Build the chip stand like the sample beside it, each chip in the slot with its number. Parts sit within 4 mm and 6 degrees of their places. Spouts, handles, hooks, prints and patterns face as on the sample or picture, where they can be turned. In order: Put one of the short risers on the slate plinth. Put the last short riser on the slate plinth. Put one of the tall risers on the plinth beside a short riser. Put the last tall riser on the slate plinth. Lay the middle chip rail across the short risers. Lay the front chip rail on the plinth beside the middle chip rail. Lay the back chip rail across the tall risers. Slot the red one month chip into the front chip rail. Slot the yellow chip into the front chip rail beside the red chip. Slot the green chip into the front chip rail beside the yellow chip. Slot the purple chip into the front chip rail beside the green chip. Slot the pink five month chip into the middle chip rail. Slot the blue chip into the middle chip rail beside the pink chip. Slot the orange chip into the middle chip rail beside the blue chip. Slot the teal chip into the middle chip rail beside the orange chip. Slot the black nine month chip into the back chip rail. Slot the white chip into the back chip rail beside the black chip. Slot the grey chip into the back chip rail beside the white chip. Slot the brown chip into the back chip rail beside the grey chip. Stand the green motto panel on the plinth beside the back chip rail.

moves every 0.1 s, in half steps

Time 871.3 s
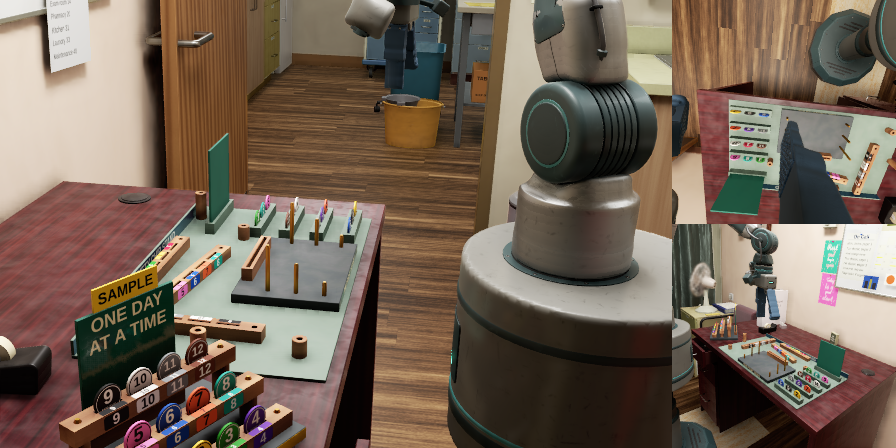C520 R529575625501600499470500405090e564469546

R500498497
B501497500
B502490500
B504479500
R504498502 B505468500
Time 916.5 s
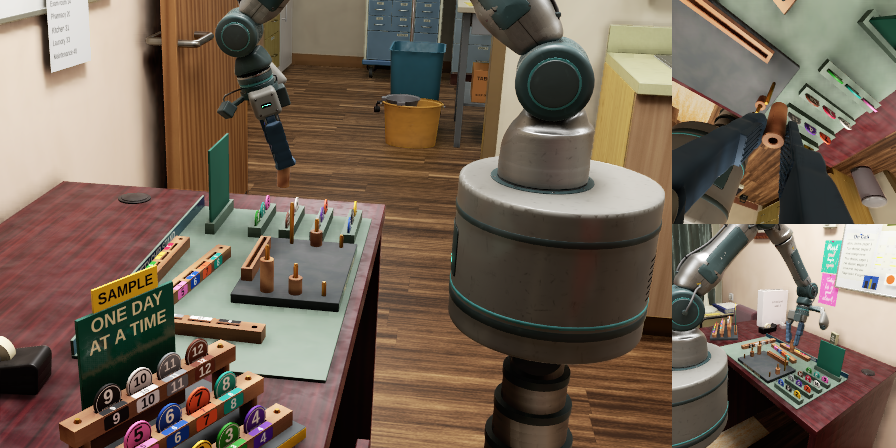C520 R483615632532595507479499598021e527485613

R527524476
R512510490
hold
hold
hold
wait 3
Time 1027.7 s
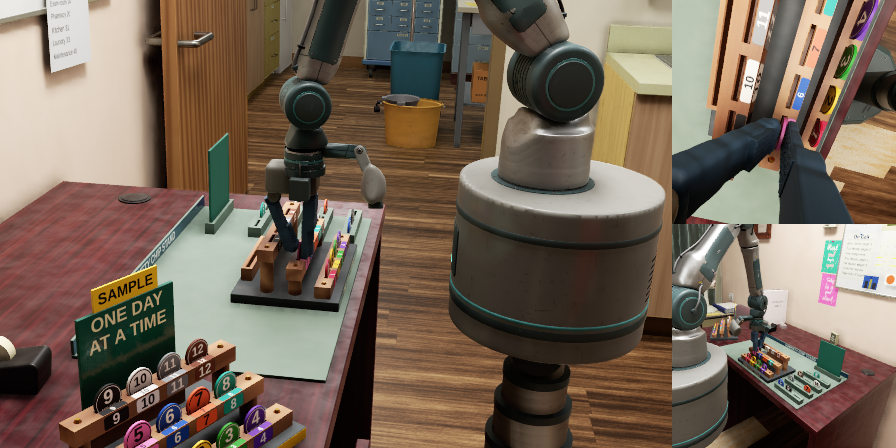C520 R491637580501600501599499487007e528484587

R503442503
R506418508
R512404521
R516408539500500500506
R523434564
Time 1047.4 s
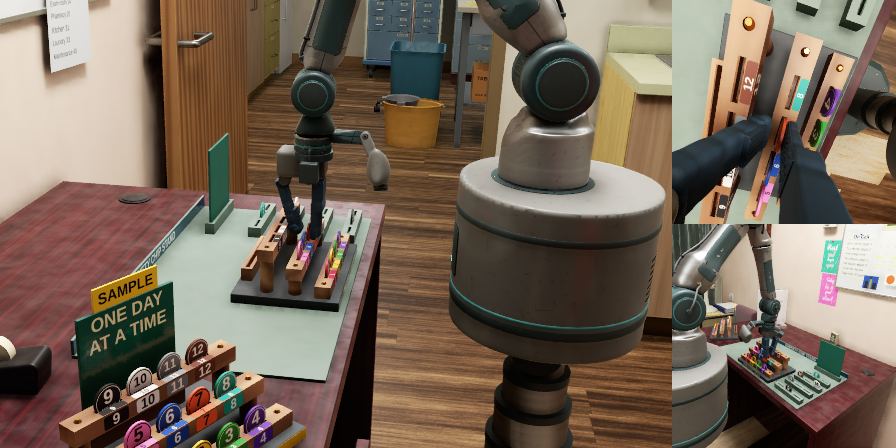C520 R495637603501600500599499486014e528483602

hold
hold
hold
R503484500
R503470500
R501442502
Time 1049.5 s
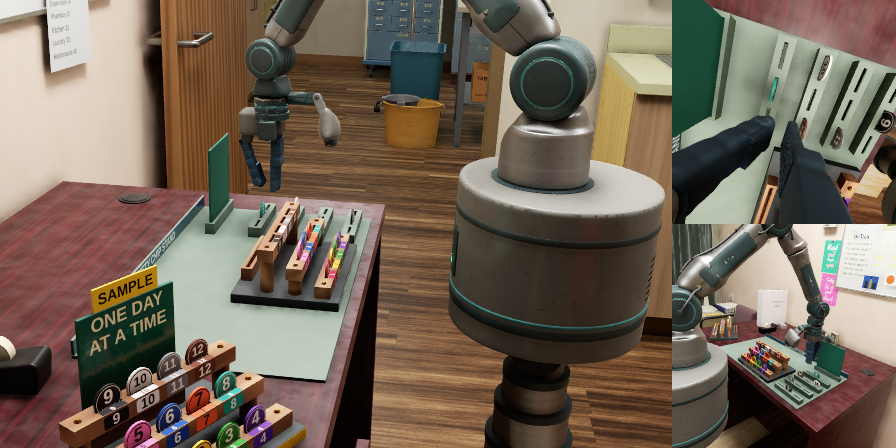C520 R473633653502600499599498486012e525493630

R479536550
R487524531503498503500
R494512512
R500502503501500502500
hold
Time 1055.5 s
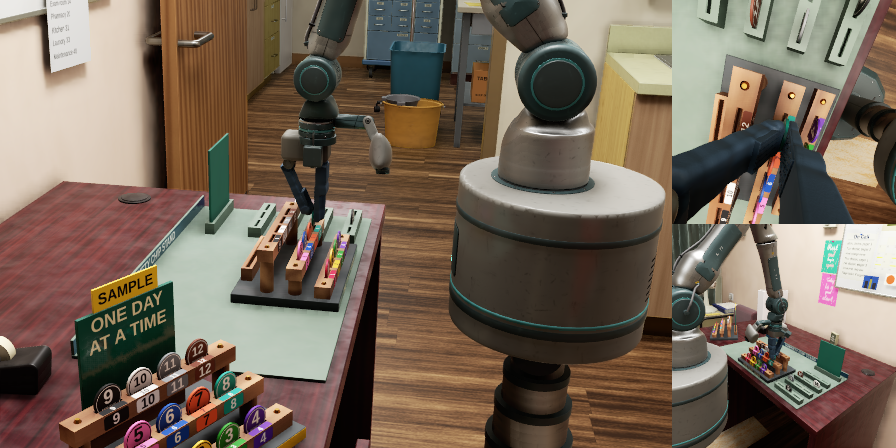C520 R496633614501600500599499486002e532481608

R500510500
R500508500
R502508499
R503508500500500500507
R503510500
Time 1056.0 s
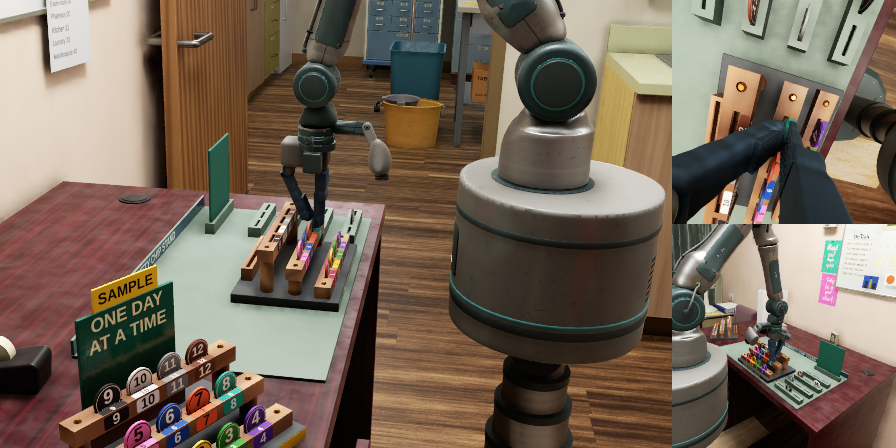C520 R496636614501600500599499486002e530483609

hold
R502502499
hold
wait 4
R503500500500500500510
hold
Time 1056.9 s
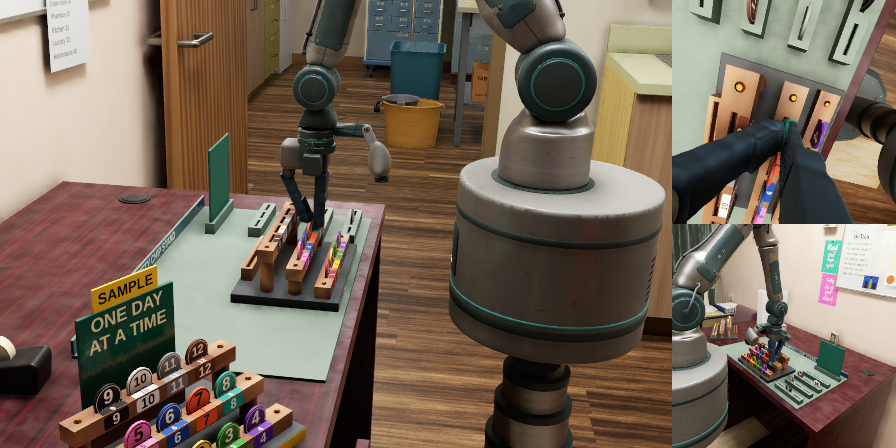C520 R496637614501600500599499486008e529483609

hold
R503496500
R503496500
R503496500500500500493
hold
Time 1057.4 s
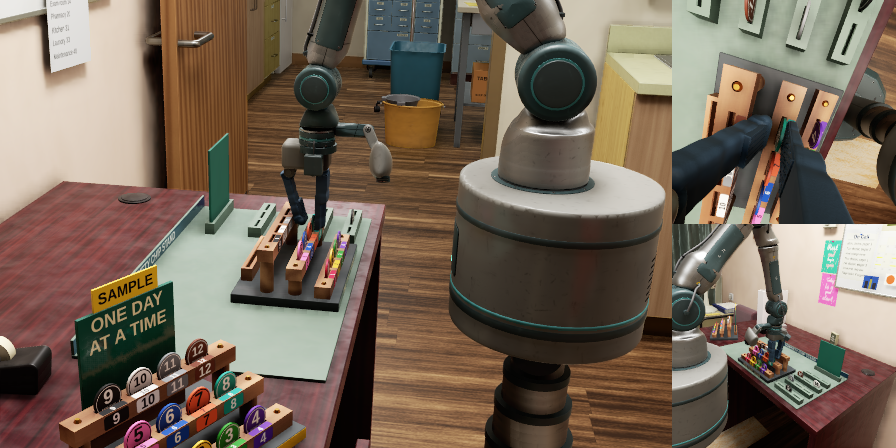C520 R496637614501600500599499486010e529483609

hold
hold
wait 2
R503486500
R503468500
R504440502
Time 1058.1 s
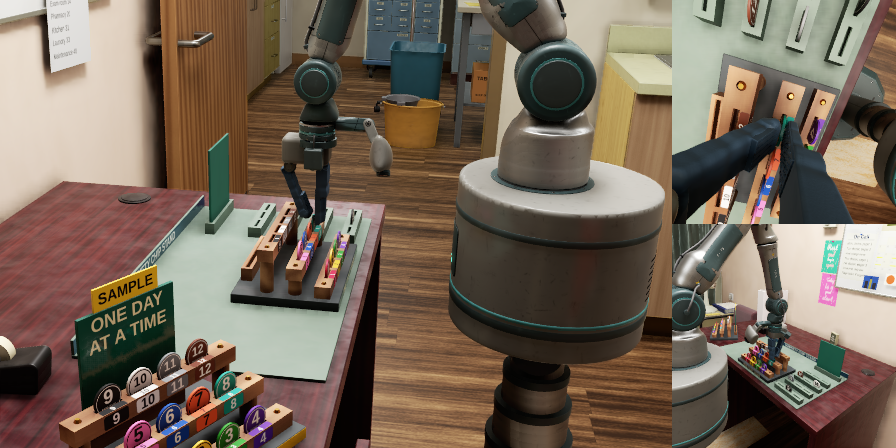C520 R496633614501600500599499486006e532481609

R505418506500500500506
R512412521
R519426539
R531462563
R537498581500500500500
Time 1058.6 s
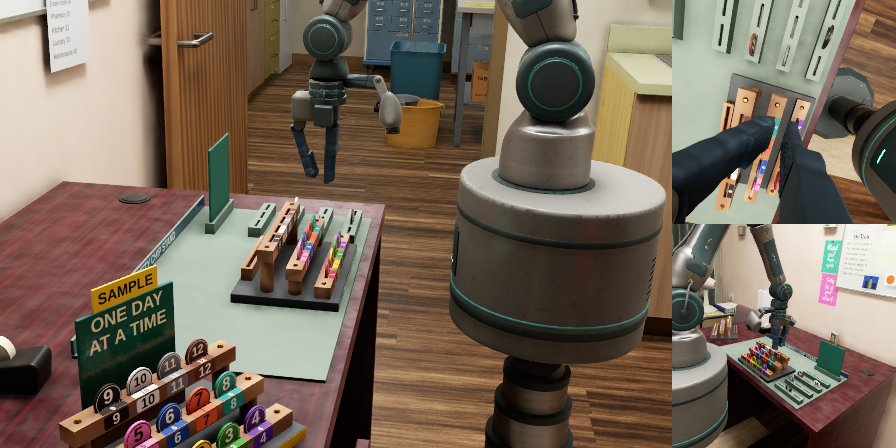C520 R501617623501600500599499486012e548471610

R542530590
R543548591
R544560588
R541564585
R537562581
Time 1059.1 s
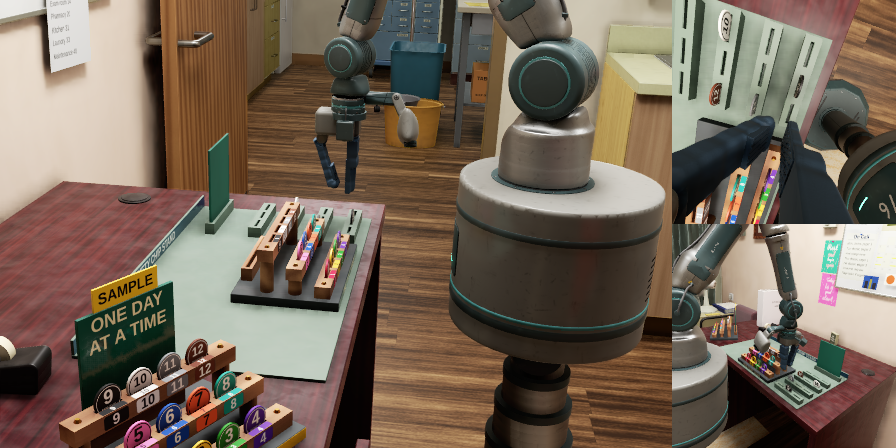C520 R511631645501600499599499486012e544477626

R532556572
R524544552
R517530530
R507514512
R504504502
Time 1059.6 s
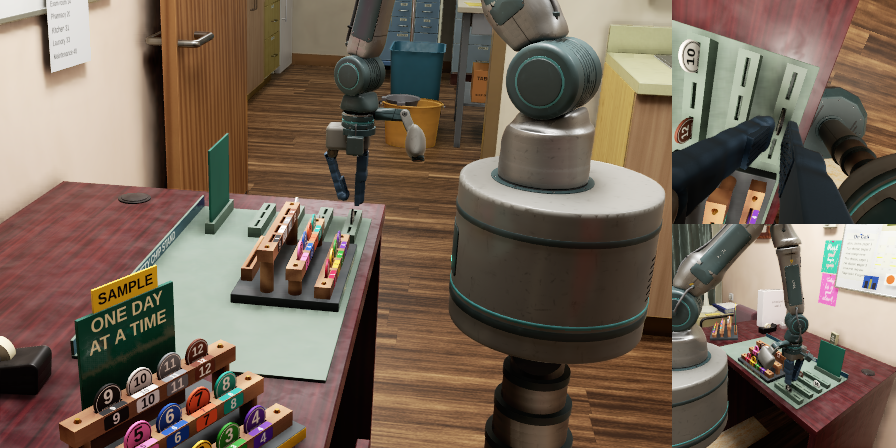C520 R515639655501600499599499486012e540484637

hold
hold
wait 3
R500498497
hold
hold
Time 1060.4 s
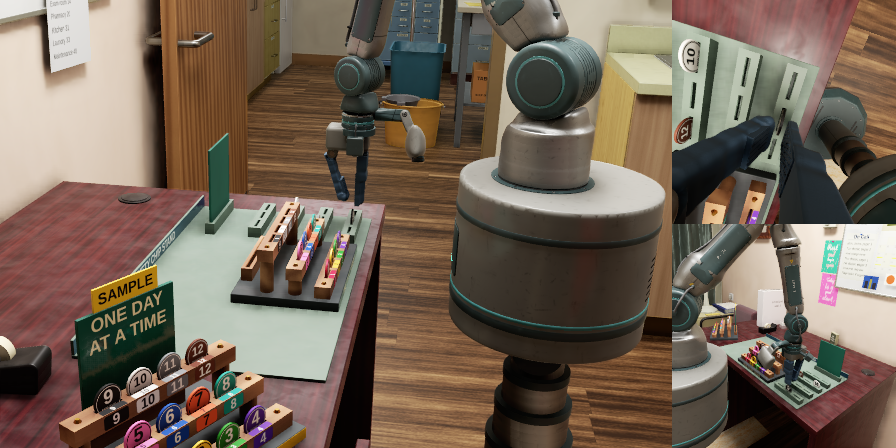C520 R515639655501600500599499486012e540484637

hold
R502506499
R500516497501498502500
R500530497
R500538497
R499536498
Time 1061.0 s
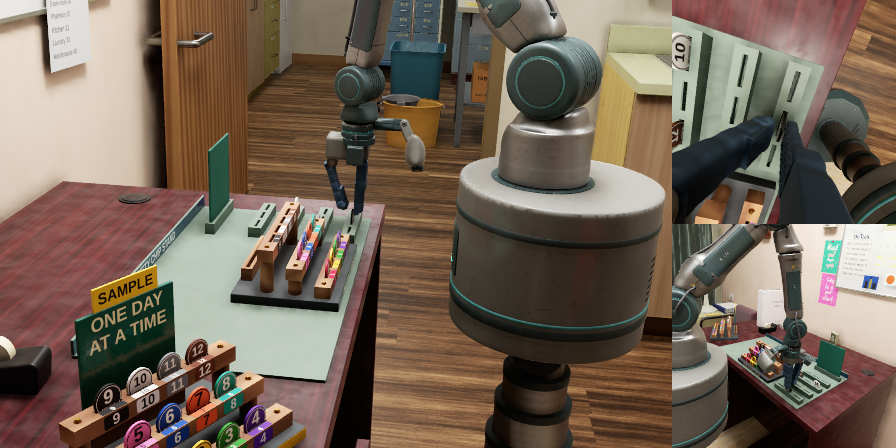C520 R515645655500600500599500487012e536488640

R497524500
R499510498
hold
hold
R502498499498500501488
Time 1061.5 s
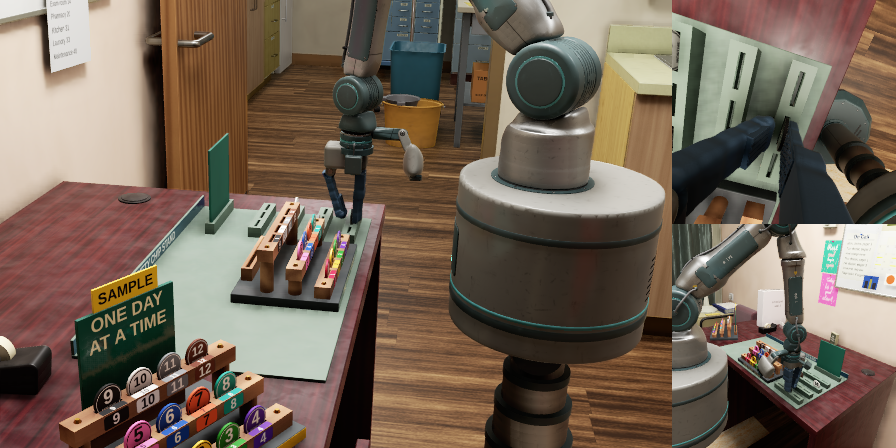C520 R514648655500600500599500487012e533491641

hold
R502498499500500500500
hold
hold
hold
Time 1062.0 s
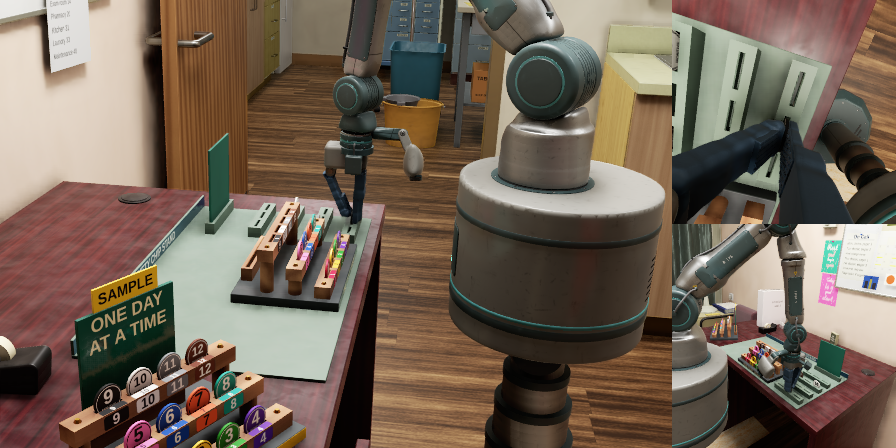C520 R514648655500600500599500487002e533491642

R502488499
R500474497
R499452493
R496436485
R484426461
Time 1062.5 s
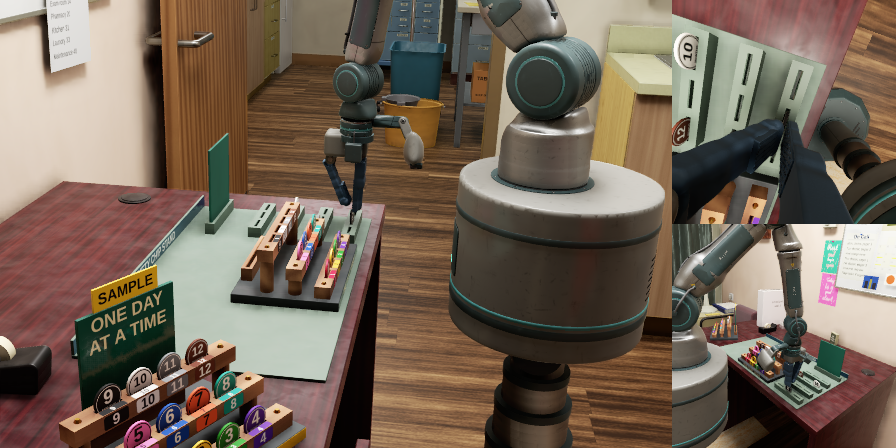C520 R514640654500600500599500487003e538485637

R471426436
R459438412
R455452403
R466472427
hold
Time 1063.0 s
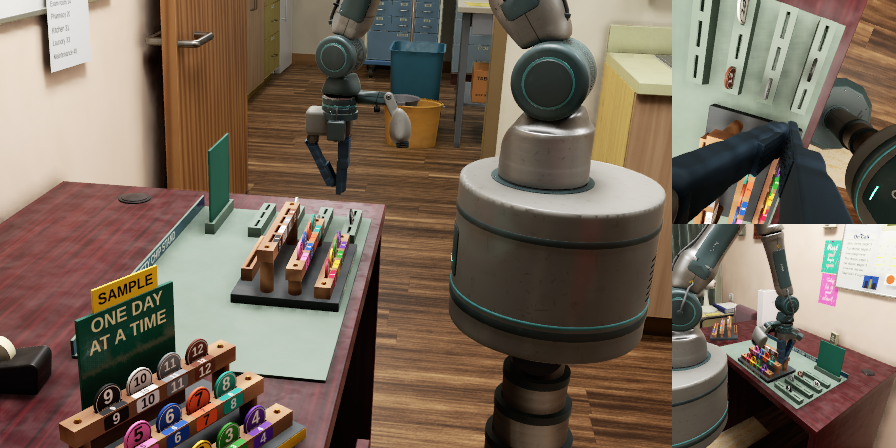C520 R505627635500600501599500487000e543476619

R499498496
hold
R504496505500500500500
R509492514
R519502533500500500513
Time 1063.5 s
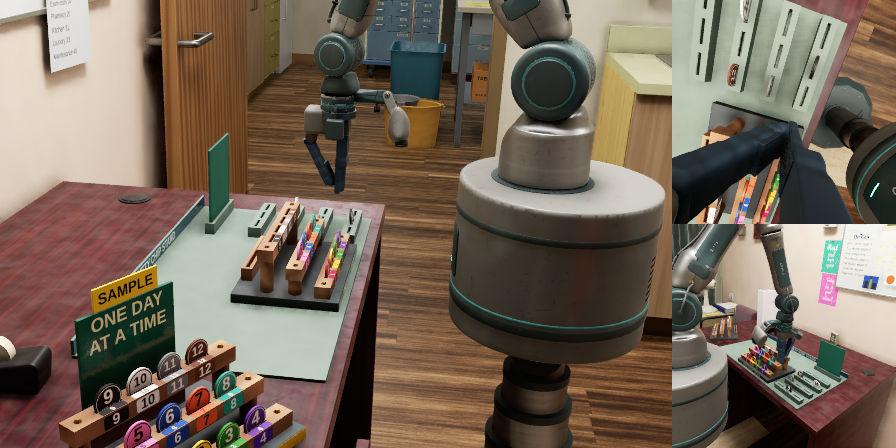C520 R505626635500600500599500487000e543475620

R531522557
R537544573500502500500
R539552579500502500500
R535550565
R525538544
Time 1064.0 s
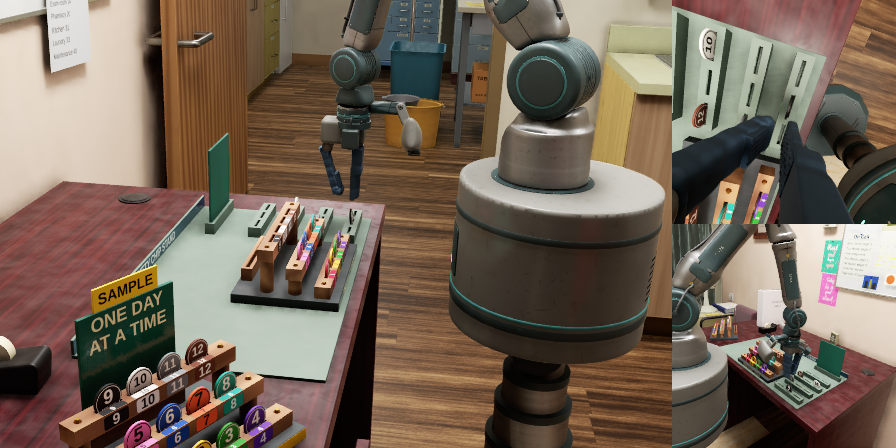C520 R513636652500600499599499487013e541482634

R512522521
hold
hold
R502498499
R502498499
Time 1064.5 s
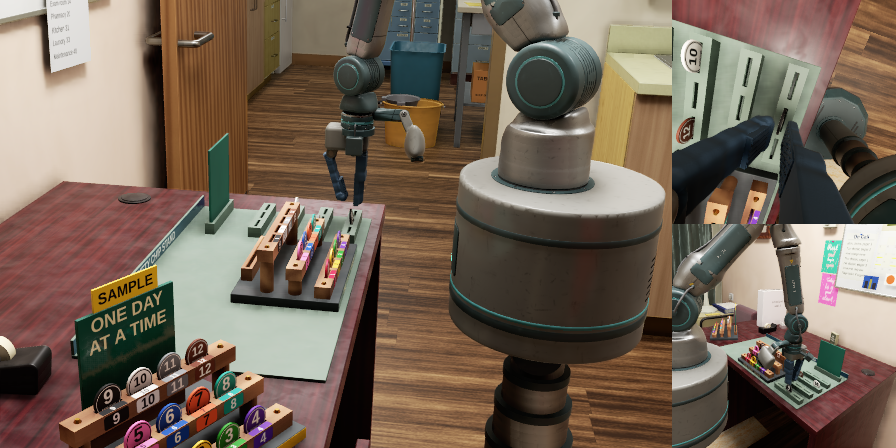C520 R515639655500600500599500486013e540484637

R502500499
R500506497
R500516497
R500530497
R500538500
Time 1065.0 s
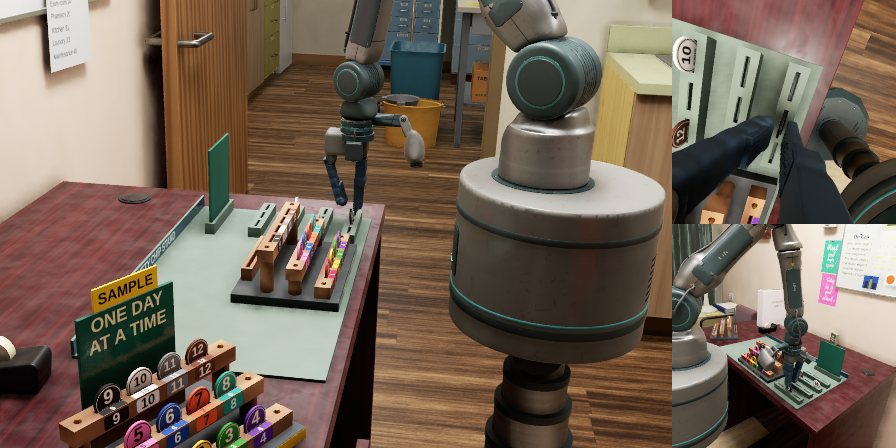C520 R514643655501600500599499487013e537487639

R497534500
R497522500
R500510497
hold
hold
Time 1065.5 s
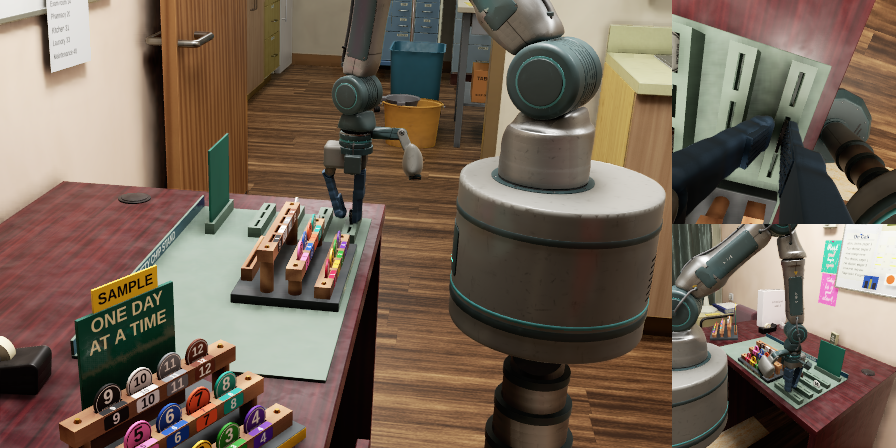C520 R514648655501600499599499487013e533491641

R500498500501500502487
hold
hold
hold
R499498498
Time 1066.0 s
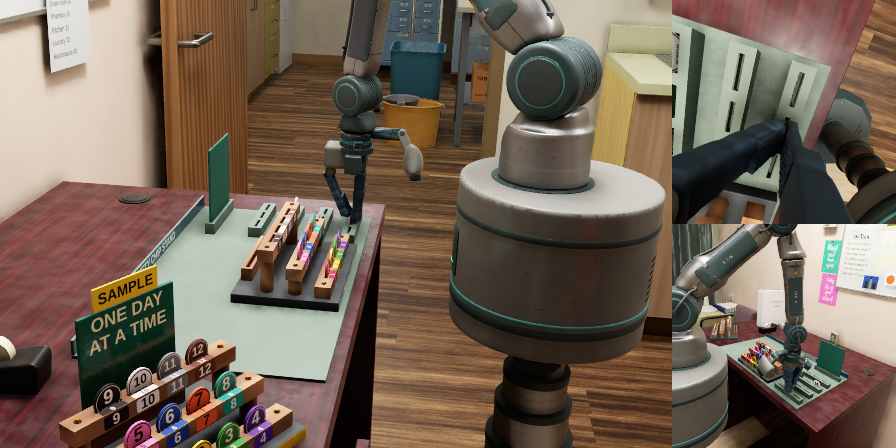C520 R514648655500600500599500487002e533491642

hold
hold
R499488498
R499474498
R498452494
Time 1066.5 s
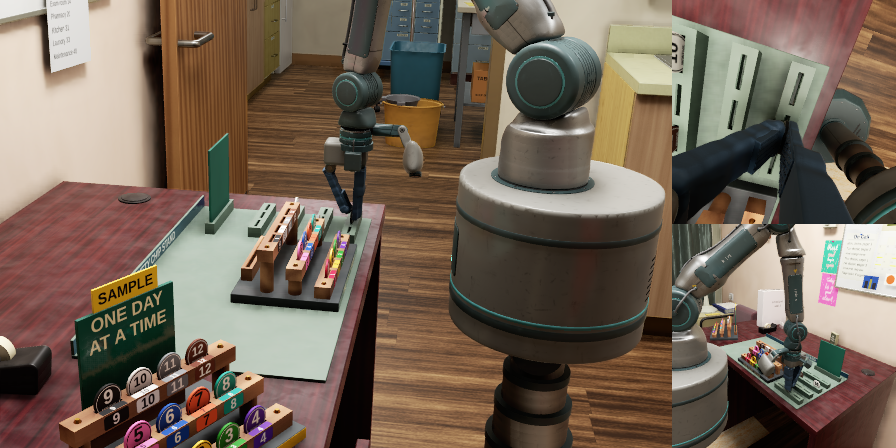C520 R514646655500600500599500487002e534490641

R493434485
R483424460
R473424435
R462438412
R457452403497500500500
